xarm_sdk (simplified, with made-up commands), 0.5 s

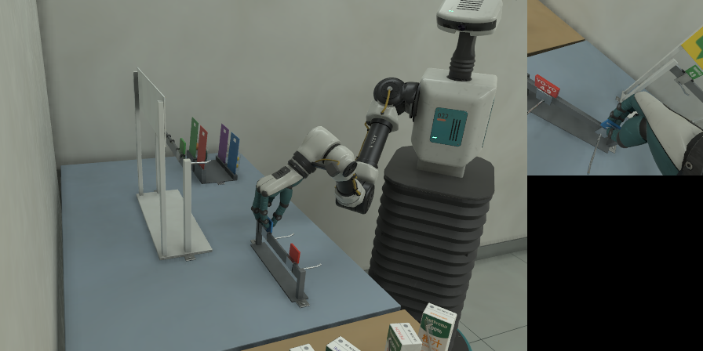R 584 -341 93, 10 -9 -99, 72 -68 13, 4, tips 15 37 124, 24 55 126, 6 55 125, -10 40 66, -22 39 60. Base. Camera 1495 33 606, -85 -37 -37, -42 91 6
arm.set_servo_cartesian([584.1, -341.2, 92.7, 172.3, -0.1, 46.6])
arm.set_gripper_position(32)
arm.move_thumb(15.3, 36.6, 124.4)
arm.move_index(23.7, 55.2, 125.6)
arm.move_middle(6.5, 55.2, 125.4)
arm.move_ring(-10.0, 40.1, 66.1)
arm.move_little(-21.5, 39.2, 59.7)
base.move(0.0, 0.0, 0.0)

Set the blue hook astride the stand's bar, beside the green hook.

arm.set_servo_cartesian([583.6, -340.7, 91.2, 172.2, -0.1, 46.7])
arm.set_gripper_position(4)
arm.move_thumb(17.2, 56.3, 116.7)
arm.move_index(22.1, 45.5, 122.0)
arm.move_middle(5.5, 46.5, 120.5)
arm.move_ring(-10.0, 40.1, 63.1)
arm.move_little(-21.0, 39.2, 57.2)
base.move(0.0, -0.1, 0.0)
